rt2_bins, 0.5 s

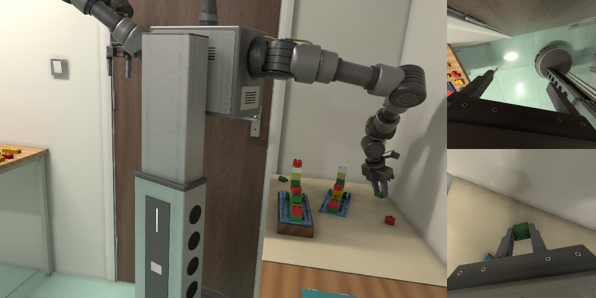R 503 -546 47, 36 -23 -91, -52 -85 1, 30. L 140 544 426, 0 0 -100, 0 -100 0, 110. Base. Camera -896 -687 496, 82 52 -24, 55 -84 6

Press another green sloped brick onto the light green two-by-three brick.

0 115 186 193 120 152 210 255 128 128 128 128 128 128 0 128 128 128
